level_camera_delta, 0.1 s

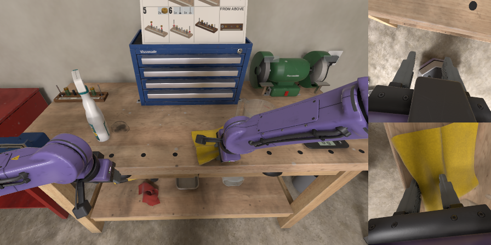R 128 485 384, -5 89 46, -9 -46 88, 36. L -228 461 265, -1 94 34, 100 0 2, 52. Base. Head 0 42. Camera 1404, 0 67 74, 100 0 0

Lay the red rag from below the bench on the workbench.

R500491496500500500500 L500500500500500500500 B500500500 E500501
